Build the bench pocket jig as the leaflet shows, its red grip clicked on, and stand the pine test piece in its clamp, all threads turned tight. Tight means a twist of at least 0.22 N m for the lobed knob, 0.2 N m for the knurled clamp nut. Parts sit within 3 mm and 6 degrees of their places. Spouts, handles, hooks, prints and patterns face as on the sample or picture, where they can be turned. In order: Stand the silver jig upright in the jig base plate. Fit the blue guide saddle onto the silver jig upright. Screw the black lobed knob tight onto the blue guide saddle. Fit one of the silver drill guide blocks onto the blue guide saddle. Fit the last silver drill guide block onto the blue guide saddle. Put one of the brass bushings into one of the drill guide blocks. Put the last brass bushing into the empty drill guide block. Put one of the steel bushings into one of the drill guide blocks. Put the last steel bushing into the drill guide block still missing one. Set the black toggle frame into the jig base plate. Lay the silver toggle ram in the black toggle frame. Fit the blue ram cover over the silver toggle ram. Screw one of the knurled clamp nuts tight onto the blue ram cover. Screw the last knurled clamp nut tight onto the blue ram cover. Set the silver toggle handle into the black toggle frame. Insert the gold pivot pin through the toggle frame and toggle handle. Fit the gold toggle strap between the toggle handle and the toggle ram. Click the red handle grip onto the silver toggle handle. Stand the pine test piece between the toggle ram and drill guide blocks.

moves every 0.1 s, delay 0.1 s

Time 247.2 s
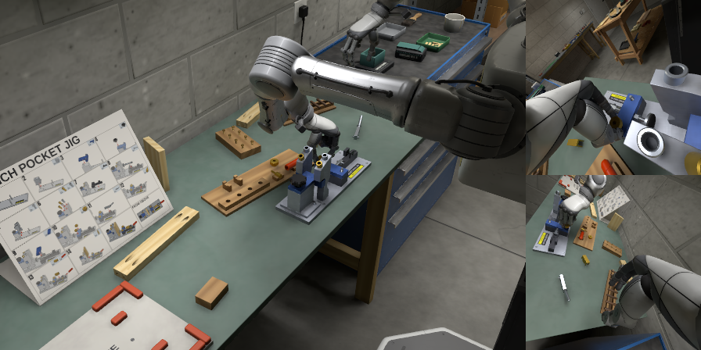C536 R578685668500600500407500464052t513517634i525585636m507585635r489544571e676611643 L541719576499600501402500480010t515469634i517434635m507452567r489453560e507616504

L501500499499557500500t500480494e533527539
L501501499499557500500t500480494e535529536
L500501498499557501500t500480494
L501501498499557501500t500480494e537514532
L501501499499558501500t500480494
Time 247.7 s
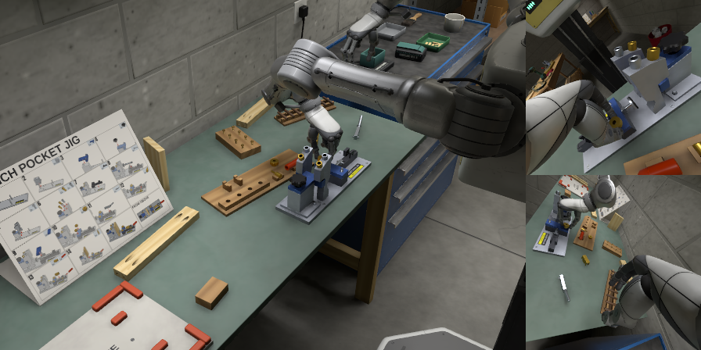C536 R578685668500600500407500464052t513517634i525585636m507585635r489544571e676611643 L540719575501600501432500573010t515468634i517433636m507452567r489453560e522625522

L501501498499558501500t500481494
L501500498500558501500t500480494i504520493
L501501498500553501500t500480494e518488514
L501501498500542501500t500480494i503520493
L500500499500528501500t500481494
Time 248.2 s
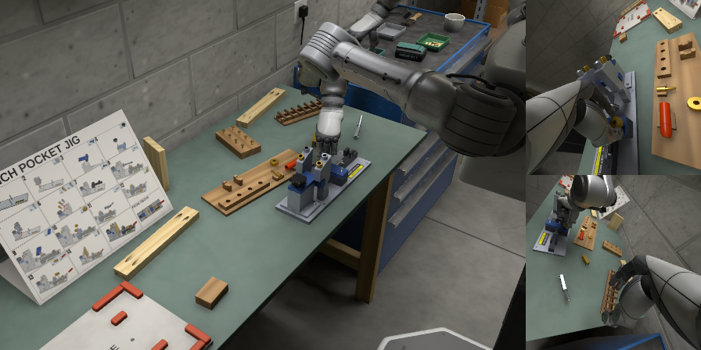C536 R578685668500600500407500464052t513517634i525585636m507585635r489544571e676611643 L540719575501600500523499597010t515468634i518433636m507452567r489453560e535620532

Lt500480494
L501501499500504500500t500480494
L501501498500501500500t500480494
Lt500480494
L501500499500499500500t500489497i502511497
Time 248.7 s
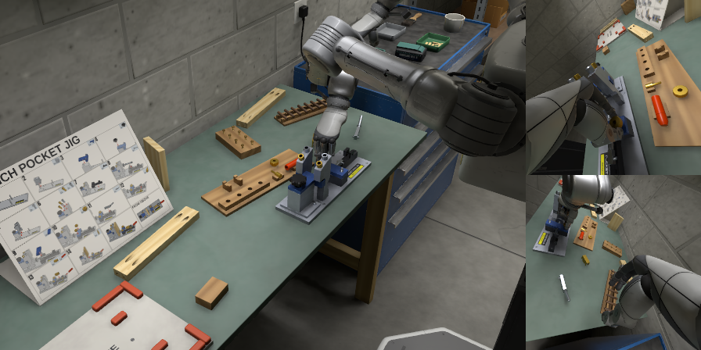C536 R578685668500600500407500464052t513517634i525585636m507585635r489544571e676611643 L540719575500600500540500592010t515468634i517433636m507452567r489453560e536617534

L501499500500496500500t500499500i500501500
L501498500500490500500t500501500i500499500
L501499500500481500500
L501499499501469500500t500501500
L501499499501455500500t500501500i500501499
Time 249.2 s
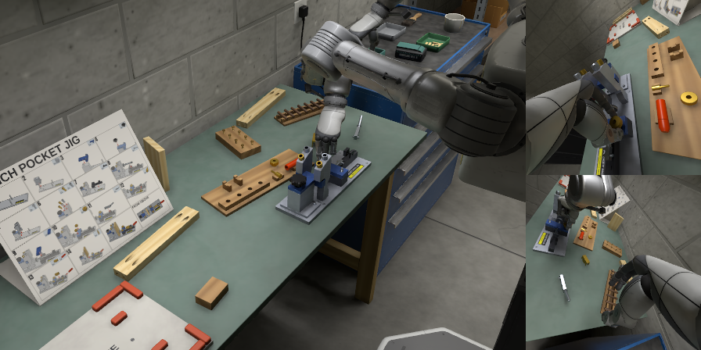C536 R578685668500600500407500464052t513517634i525585636m507585635r489544571e676611643 L540719576500600500520500598013t515469634i517429636m507452567r489453560e536620533

L500499498500446500500t499504500i499498499
L500500498500444499500i499496499m500501505r500502505
L499500498501443500500i500496499m500501506r500503507
L499499497501443500500t500501500i500498500m500499508r500503507
L500499497501443499500m500500504r500501505
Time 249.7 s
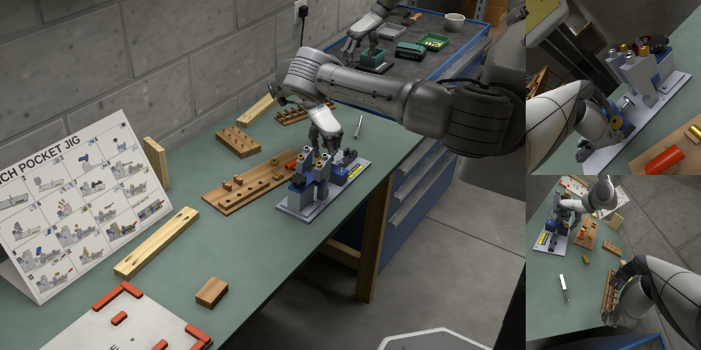C536 R578685668500600500407500464052t513517634i525585636m507585635r489544571e676611643 L540719576499600500430499571018t515473634i516425635m507453573r489456566e525630524

L500499497501443499500m500501505r500500504e463500456
L500499498501442499500t500499500i500501500m499501504
L500498498501442499500
L501498498502443499500m500500502
L501498498502443500500
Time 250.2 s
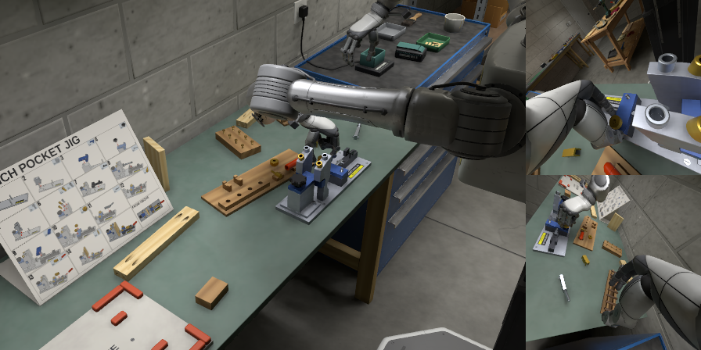C536 R578685668500600500407500464052t513517634i525585636m507585635r489544571e676611643 L540719576499600499403499475017t515473634i516425635m506453579r489456571e506628502

L501499498502443500500
L502498498502443500500
L504498499502443500500
L504497499501443500500e528443542
L502497500501443500500e533459545
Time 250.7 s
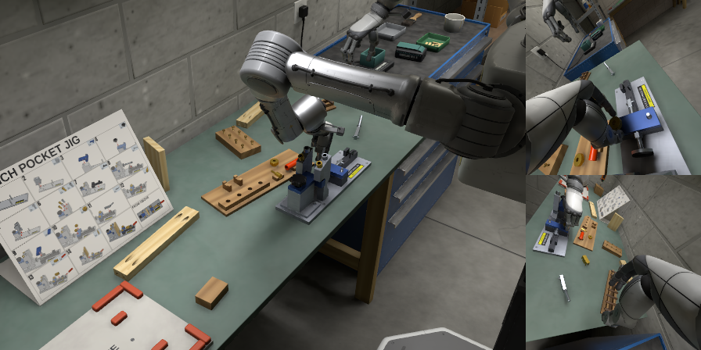C536 R578685668500600500407500464052t513517634i525585636m507585635r489544571e676611643 L541719576501600500472500404017t515473634i516425635m507453580r489456571e503610496

L498499498501442501500e524486533
L498500496501442502500e511513519
L498501494499443502500e505533513
L500501494498443502500e507538516
L502500496498443502500e515532524
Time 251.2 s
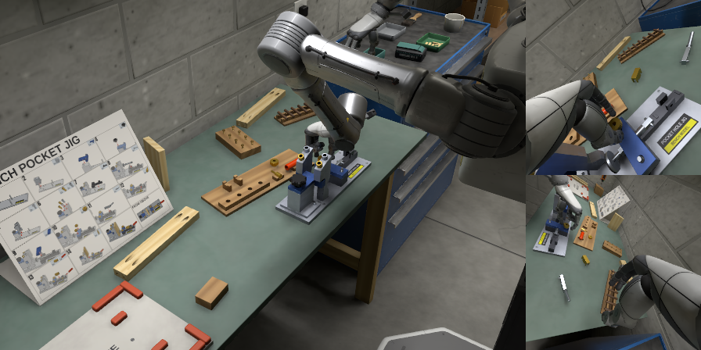C536 R577685668500600500407500464052t513517634i525585636m507585635r489544571e676611643 L540719576502600501569499428017t515473634i516425635m507453580r489456571e512606509

L503499498499448502500e520522527
L503499498499459502500
L503499498499473502500e510519512
L501498498499488501500
hold
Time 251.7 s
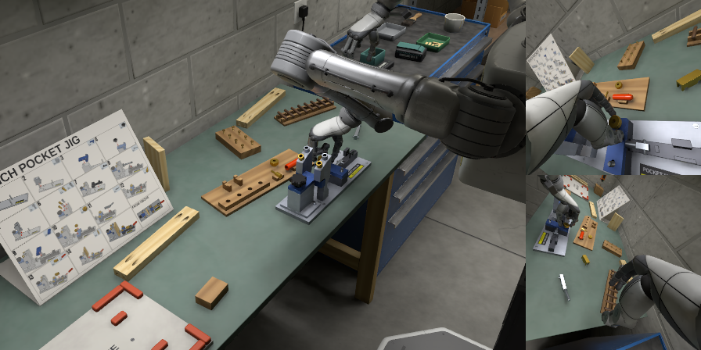C536 R578686668500600500407500464052t513517634i525585636m507585635r489544571e676611643 L541719576500600501600500493017t515473634i516425635m507453580r489456571e518618518

L500497499500500501500
hold
hold
hold
L499499499500501500500t500499500i500501500
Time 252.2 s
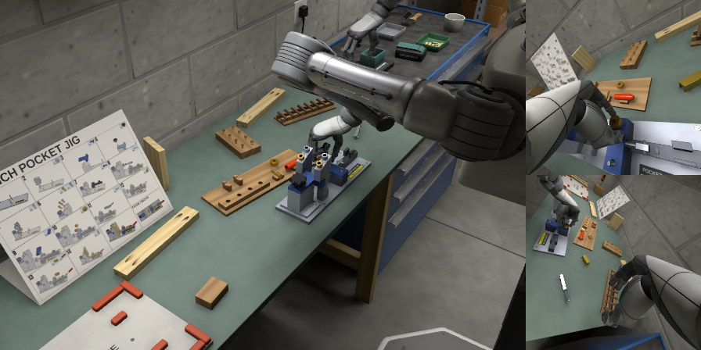C536 R578685668500600500407500464052t513517634i525585636m507585635r489544571e676612643 L541719576500600500600500494017t515473634i516425635m507453580r489456571e518619518

L498499499500503500500t501496500i500504500
L499499498500506500500i500508500
L500499498500509500500t501496500i500505500
L500499498500518500500t500496500i500505500
L500499499500528500500t500498499i500504499e490491488
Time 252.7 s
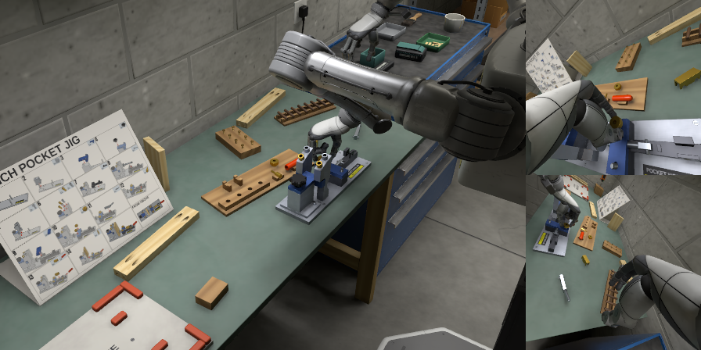C536 R578685668500600500407500464052t513517634i525585636m507585635r489544571e676612643 L540719576500600500599500483011t515469634i516430636m507453580r489456571e517618517

L500499499501541500500t501491497i502512496m500500498r500500498
L500499498501551499500t501483495i503518494m500500496r500500497e480486472
L500499497500556499500t502480494i503519494r500500497
L500499497500557500500t502480494i503518494m500500497r500500497e478489465
L500499498501557499500t502480494m500500497r500500497
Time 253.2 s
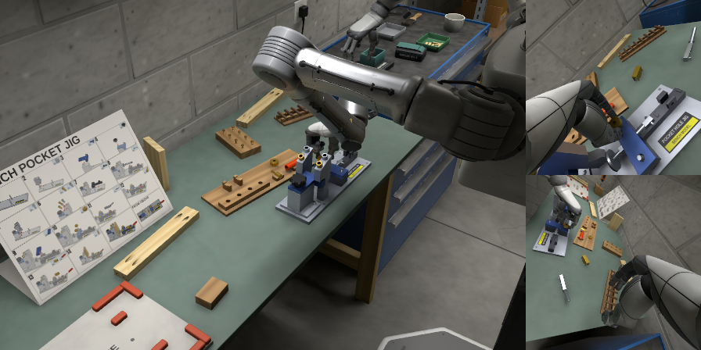C536 R578685668500600500407500464052t513517634i525585636m507585635r489544571e676612643 L540719576499600499554500416009t516468634i517433635m507453576r489456568e509612506

L500499498500557499500t501481494m500500497r500500497e485498472
L499499498500558499500t502480494m500500497r500499497
L499499498500558499500t502481494m500500497r500499497
L498499498500557499500t502481494m500500497r500499497
L498499498500557499500t502481494i503519493m500500497e504516511
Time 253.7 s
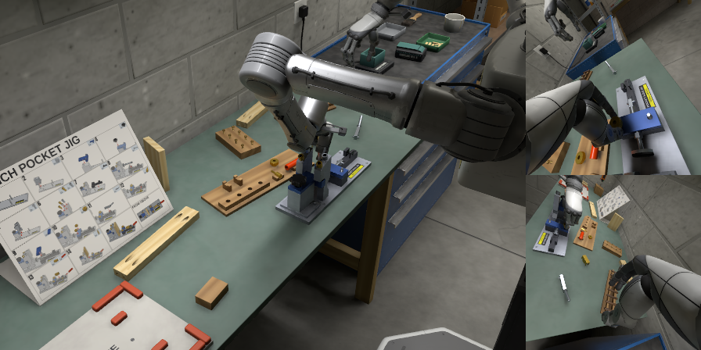C536 R578685668500600500407500464052t513517634i525585636m507585635r489544571e676612643 L540719576499600500455499411009t516468634i517432635m507453572r489455563e502610494

L498499499500557499500t502481494m500499497r500499498
L498499499499557499500t502481494
L499499499499557500500t501482494
L499499500499557500500t501483495m500499499
L499499500499557500500t501483495
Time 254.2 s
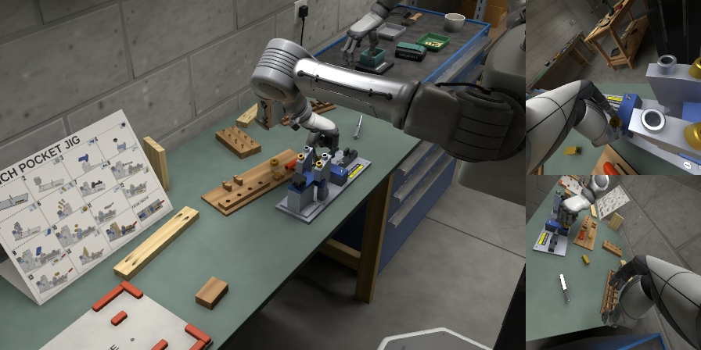C536 R578685668500600500407500464052t513517634i525585636m507585635r489544571e676612643 L540719576500600501400500492009t516467633i517431635m507452568r489454560e508618506

L500499500500557500500t501483495e535526540
L500499500500557501500t501483495
L500499500499557501500t501483495i503521493
L500499500499557502500t501483495i503521493e538506532
L501499500500557502500t501483495e530502524
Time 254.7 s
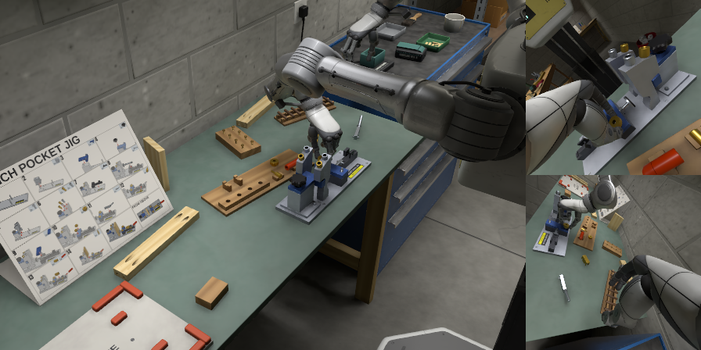C536 R578685668500600500407500464052t513517634i525585636m507585635r489544571e676612643 L540719576501600500442500582009t516467634i516431635m507451567r489454560e525626525

L501499499500557501500t501483495
L501499499500555501500t501483495
L501499499500546501500t501483495
L501499499499534501500t501483495e510492507
L501499500500519501500t501482494
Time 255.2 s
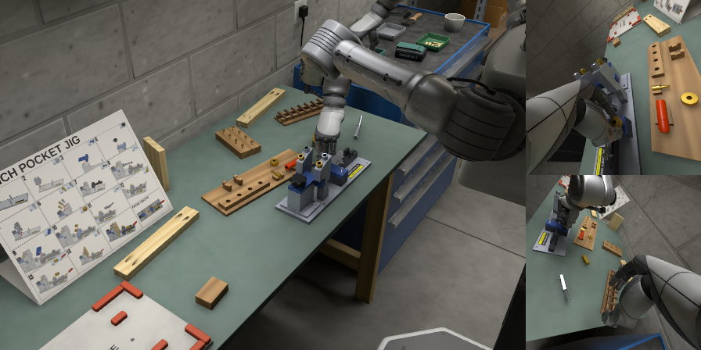C536 R578685668500600500407500464052t513517634i525585636m507585635r489544571e676612643 L540719576501600500530500595010t516467634i516432635m507451567r489454560e536619533

Lt501482494
L501499499500501500500t501482494
Lt501482494
Lt501482494
Lt501487496i503515495
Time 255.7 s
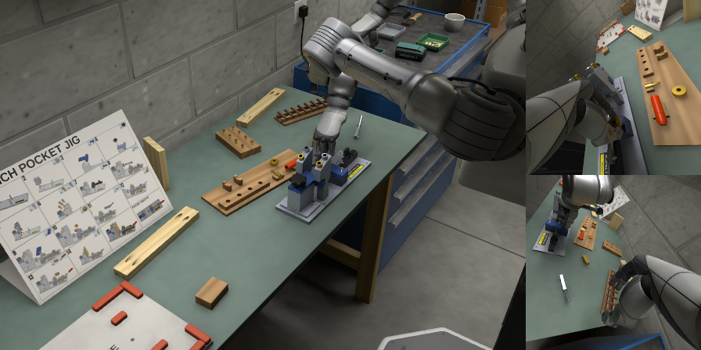C536 R578685668500600500407500464052t513517634i525585636m507585635r489544571e676612643 L540719576500600500540500592009t516467634i516432635m507451567r489454560e537618534

L501499499501497500500t500496499i501505499
L501499499501493500500t500501500i499500500
L500499499500484500500i499500500
L500499499500474500500t500501500i500500499
L500500499500460500500t500501500
